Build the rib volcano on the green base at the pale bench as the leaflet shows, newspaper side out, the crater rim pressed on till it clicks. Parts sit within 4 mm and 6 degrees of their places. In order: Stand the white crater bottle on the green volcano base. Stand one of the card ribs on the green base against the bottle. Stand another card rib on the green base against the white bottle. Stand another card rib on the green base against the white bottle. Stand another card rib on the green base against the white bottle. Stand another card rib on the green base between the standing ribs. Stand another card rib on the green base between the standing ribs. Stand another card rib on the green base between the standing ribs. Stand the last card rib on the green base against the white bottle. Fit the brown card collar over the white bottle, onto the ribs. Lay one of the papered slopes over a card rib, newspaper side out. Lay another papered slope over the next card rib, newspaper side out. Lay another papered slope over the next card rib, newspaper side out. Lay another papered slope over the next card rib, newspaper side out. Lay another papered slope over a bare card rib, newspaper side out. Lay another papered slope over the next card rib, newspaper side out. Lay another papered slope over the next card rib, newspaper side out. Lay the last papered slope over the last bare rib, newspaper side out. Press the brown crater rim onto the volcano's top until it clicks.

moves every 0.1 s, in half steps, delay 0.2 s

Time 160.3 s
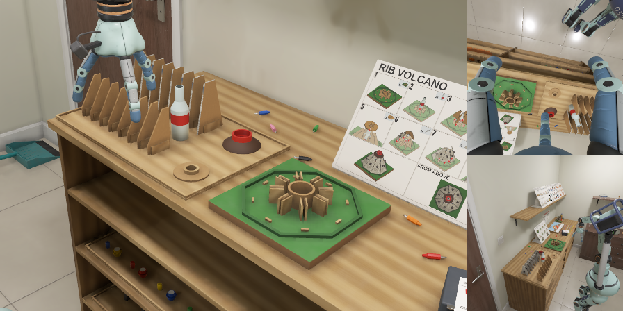C529 R447606496499600501456499590142t500418647i571541647m429541647e365515503

hold
B502498501
B506494504
B511489508
B517483512
B522477515
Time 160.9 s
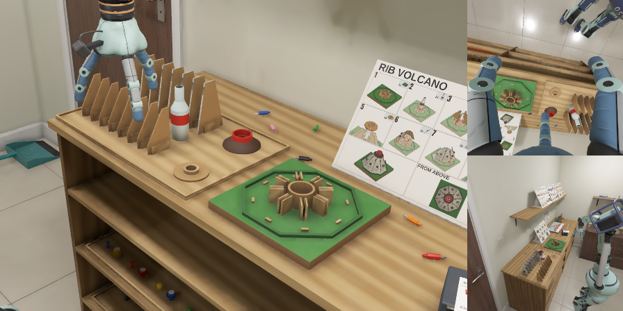C529 R450606496500600501455499589142t500418647i571541647m429541647e369515502

B526473517
B529470520
B532468522
B533467523
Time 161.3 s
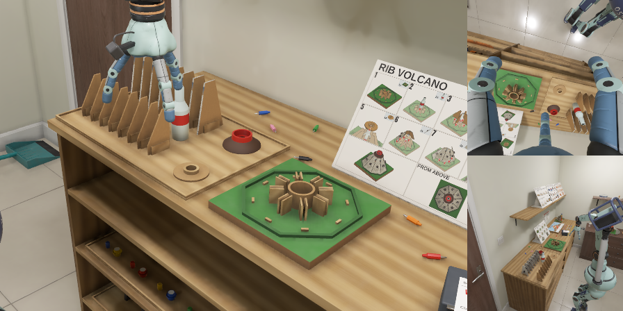C529 R466606496499600501450499587142t500418647i571541647m429541647e384515498

B534466523
B533466522
B532468522
B530470521
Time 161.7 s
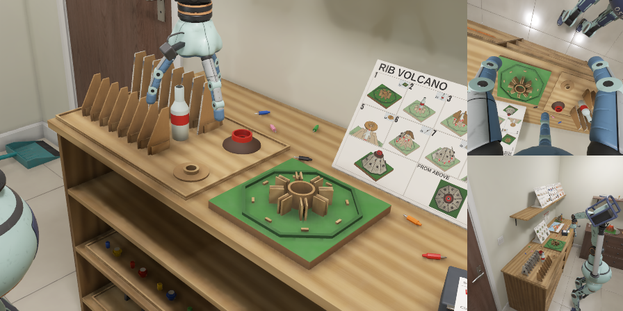C529 R486606498499600500444499583142t500418647i571541647m429541647e404515494

B526474518
B522478515
B517483512
B512487508
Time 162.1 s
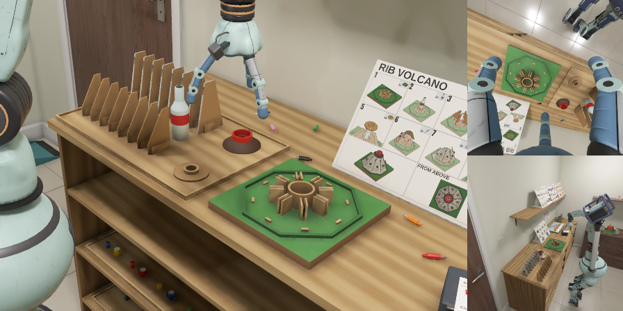C529 R502606501499600500440499580142t500418647i571541647m429541647e420515493

B506493504
hold
B501500501
B501499501
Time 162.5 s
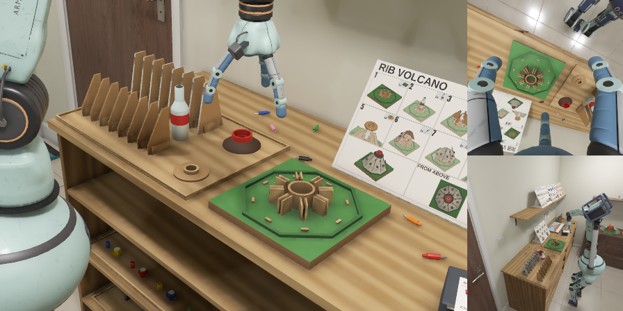C529 R507606502499600501438499579142t500418647i571541647m429541647e425515492

B502498501
B503497502
B503496502
B504496503
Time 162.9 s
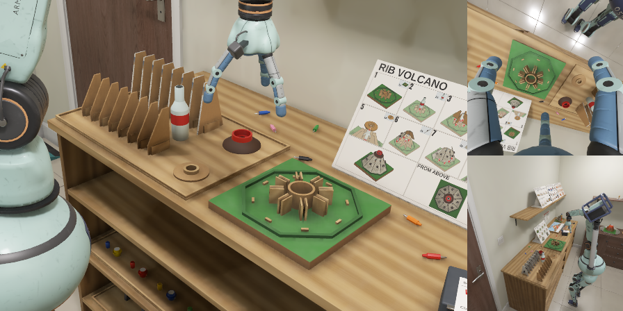C529 R507606502499600501438499578142t500418647i571541647m429541647e426515492

B504496503
B505495503
B505494503
B506494504
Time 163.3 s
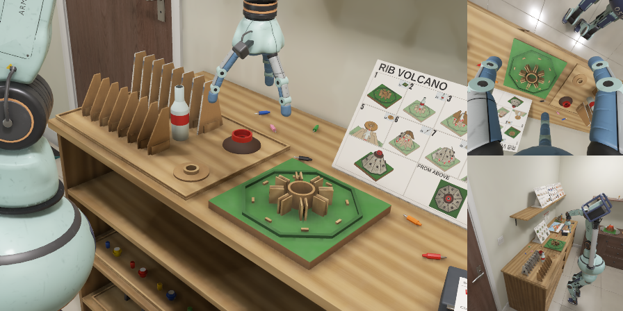C529 R510606503499600500437499578142t500418647i571541647m429541647e429515492

B506494504
B506493505
B507493505
B507493505
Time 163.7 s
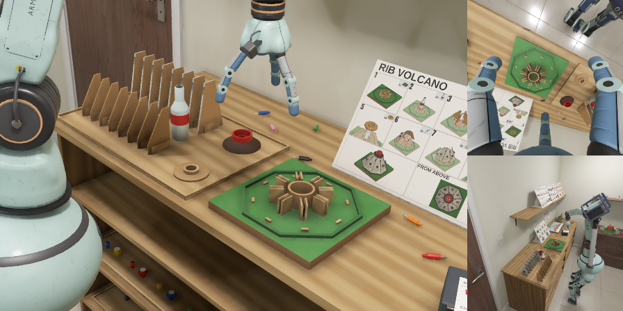C529 R513606504499600500436499577142t500418647i571541647m429541647e432515492

B507493505
B507493505
B507492505
B507492505
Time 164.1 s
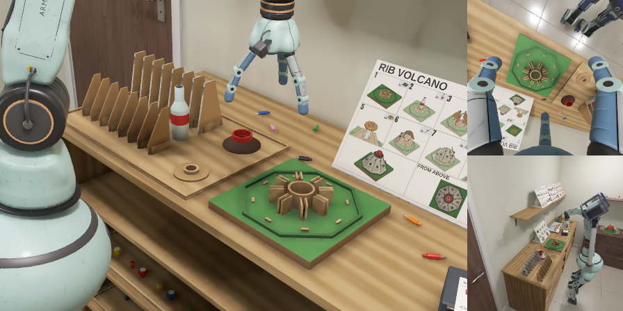C529 R518606505499600500435499576142t500418647i571541647m429541647e437515492

B507492505
B508493505
B507493505
B507493505
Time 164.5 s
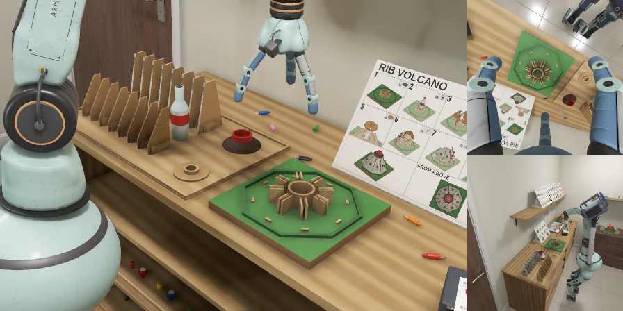C529 R522606506499600500434499575142t500418647i571541647m429541647e441515491

B507493504
B506493504
B506494504
B506494504
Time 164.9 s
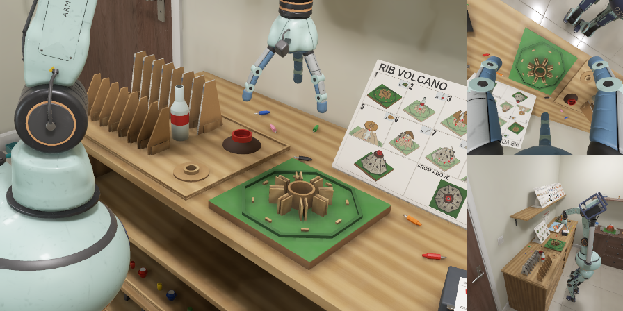C529 R526606507499600500433499574142t500418647i571541647m429541647e445515491

B505495504
B504495503
B504495503
B504496503
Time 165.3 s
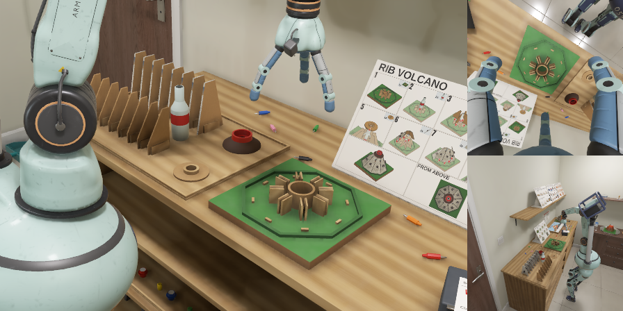C529 R529606508499600500432499573142t500418647i571541647m429541647e449515491

B503497502
B502498501
B502498501
hold
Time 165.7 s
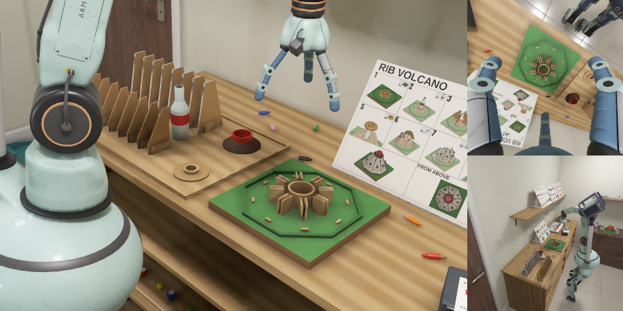C529 R531606509499600500432499573142t500418647i571541647m429541647e451515491

hold
hold
hold
hold
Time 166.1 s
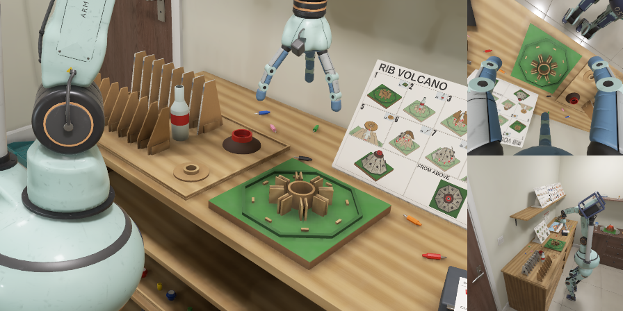C529 R531606509499600500432499573142t500418647i571541647m429541647e451515491

hold
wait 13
R491494511t500509500i492495500m508495500
R482488527t500512500i490494500m510494500
R473492540t500511500i491495500m509495500
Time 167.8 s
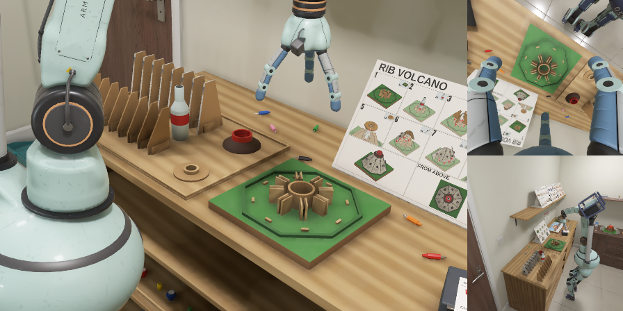C529 R531606510499600500431499573142t500421647i569539647m431539647e450515491

R466500552t500508499i491495499m509495499
R461508563t500506500i491495500m509495500
R455514573t500505500i491495500m509495500
R448518579t500506500i490494500m510494500
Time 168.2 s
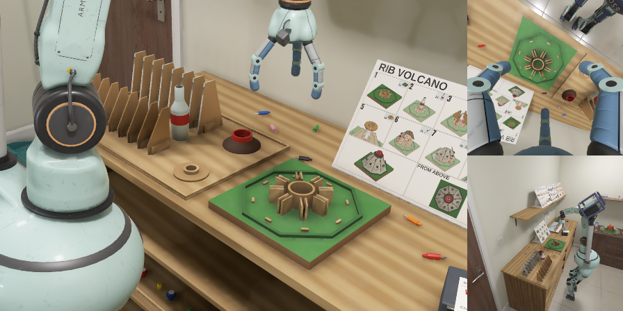C529 R523605521499600500432500573113t500434647i555532647m445532647e447514492

R446520584t500507500i490494500m510494500
R444524588t500508500i490494500m510494500
R444526588t500508500i490494500m510494500
R442526590t500508500i490494500m510494500
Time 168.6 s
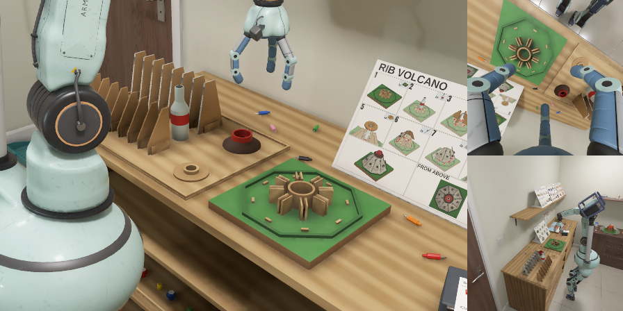C529 R512610539500600499432500573090t500442647i544525647m456525647e445514494

R441526592t500508500i489494500m511494500
R442528590t500508500i489494500m511494500
R444530590504498500500t500511500i495497500m505497500
R444530590t500512500i495497500m505497500
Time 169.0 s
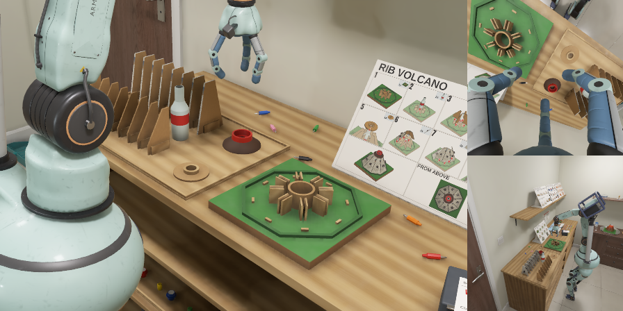C529 R499616559500600499431501573064t500452647i531518647m469518647e447516500

R442530590t500512500
R442530590t500504499i492496498m508496498
R444530590t500515495i479488491m521488491
R444532590t500505499i495497498m505497498
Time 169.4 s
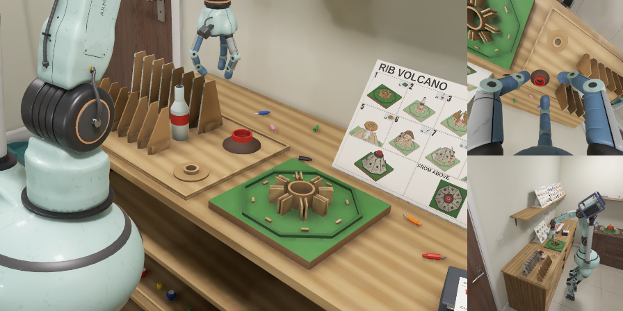C529 R486622578500600500431500572046t500466647i526515647m474515647e449519511

R444534588t500501501i507504502m493504502
R444534586
R448534583
R455532573
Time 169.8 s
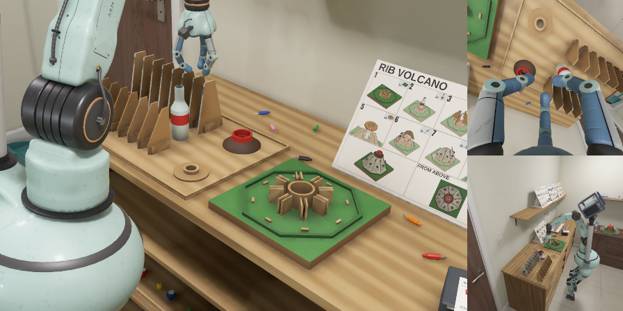C529 R474629598500600499431500572040t500470646i524514646m476514646e449526525

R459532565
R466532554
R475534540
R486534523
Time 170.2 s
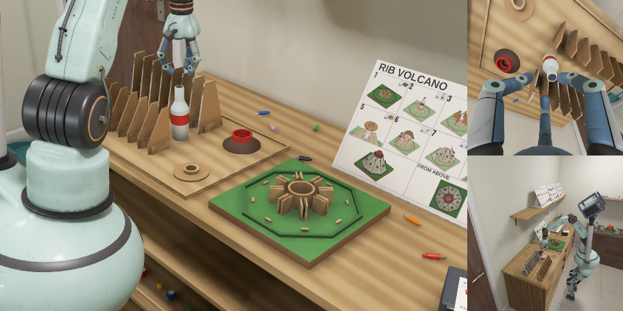C529 R465636612500600499431500572045t500469646i526515646m474515646e447534537

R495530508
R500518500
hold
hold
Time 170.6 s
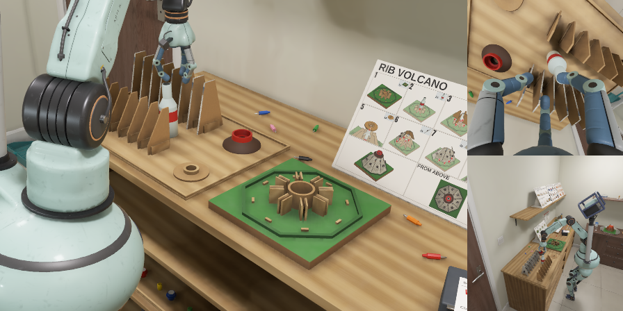C529 R463642615500600500431500572045t500469646i526515646m474515646e447537541

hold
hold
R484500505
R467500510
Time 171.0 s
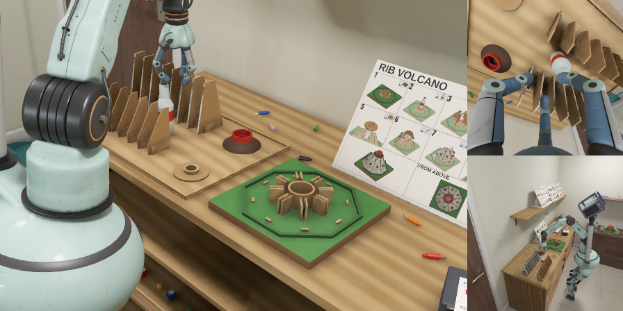C529 R463643615500600500431500572045t500469646i526515646m474515646e447537541

R461502513
R463502513
R469502510
R477500506
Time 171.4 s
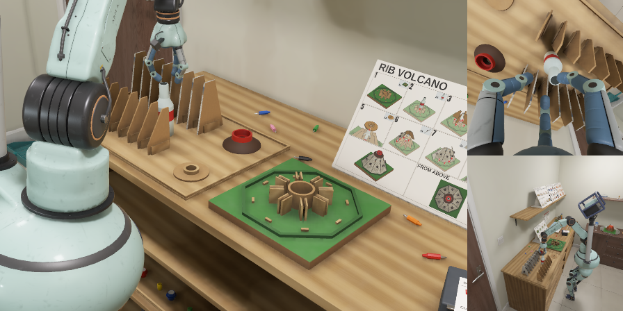C529 R455643618500600500431500572045t500469646i526515646m474515646e444538543

R490500503
R496500502498500500500
hold
R500500500500500500500
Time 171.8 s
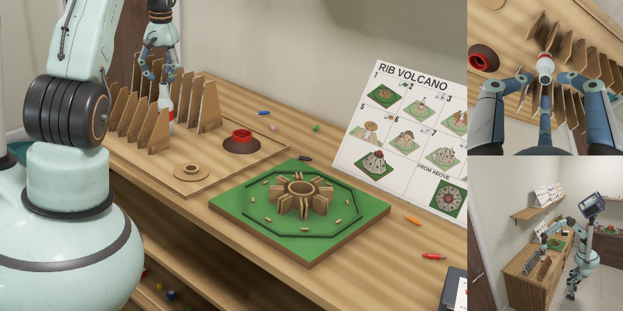C529 R452643619500600500431500572045t500469646i526515646m474515646e443538543

hold
hold
R500516500t500504500i496498500m504498500
R502530500
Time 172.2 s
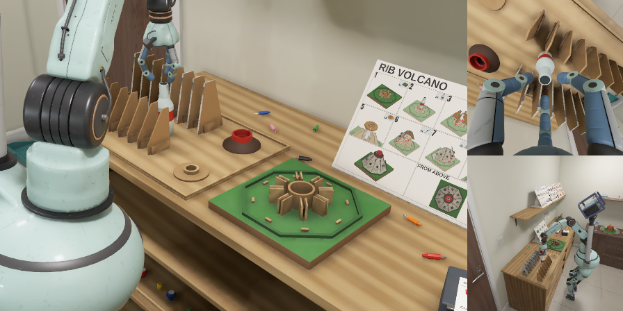C529 R452643619500600499431500572045t500469646i526515646m474515646e443538544

R502534500t500504500i496498500m504498500
R500530500t500504500i496498500m504498500
R500524500t500504500i496498500m504498500
R500516500t500504500i496498500m504498500
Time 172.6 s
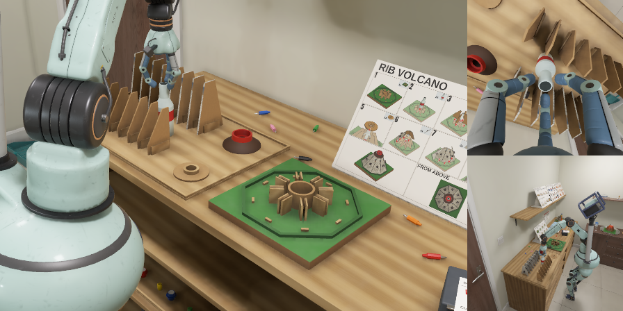C529 R452650619500600499431500572035t500474646i522513646m478513646e443541546

R500508500t500504500i496498500m504497500
Rt500504500i496497500m504497500
Rt500504500i496497500m504497500
R500496500t500504500i496497500m504498500
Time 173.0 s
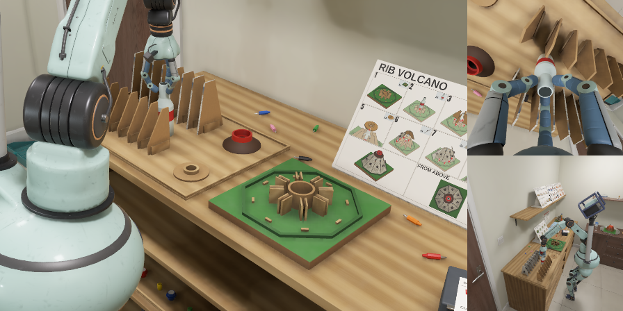C529 R452652619500600499431500572025t500480646i518511647m482510647e444541547

R500484500t500507497i491495495m510495495
R504470498t500521488i473485481m527485481
R517464483t500533477i461478463m539477463
R535464464t500534474i459477459m541476459
